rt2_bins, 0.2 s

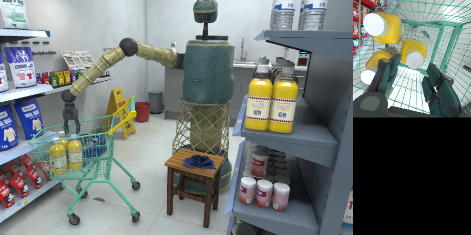R 805 -627 618, 0 1 -100, -49 87 1, 54. Base. Camera 1943 591 1195, -88 -38 -29, -40 92 2

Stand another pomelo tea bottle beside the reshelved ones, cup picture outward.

0 127 129 110 128 128 134 131 128 128 128
